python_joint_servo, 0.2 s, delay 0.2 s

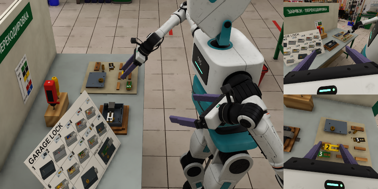R joints 61 96 -79 136 -137 56 68, 428 -404 76, 62 -12 -78, -18 -98 0, 77. L joints -28 51 80 143 -49 81 -10, 274 247 319, 53 -74 -41, -78 -62 13, 128. Torso joints 387. Base. Camera 573 1113 1043, -13 -80 -59, -99 16 0
right.servo_j([1.069, 1.684, -1.370, 2.380, -2.396, 0.974, 1.180])
right.gripper.move(0.077)
left.servo_j([-0.495, 0.892, 1.392, 2.495, -0.855, 1.419, -0.176])
left.gripper.move(0.128)
torso.move(0.387)
base.move(0.000, 0.000, 0.000)

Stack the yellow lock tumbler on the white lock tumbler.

right.servo_j([1.124, 1.292, -1.368, 2.380, -2.485, 1.326, 1.372])
right.gripper.move(0.067)
left.servo_j([-0.497, 0.884, 1.388, 2.497, -0.858, 1.420, -0.183])
torso.move(0.389)
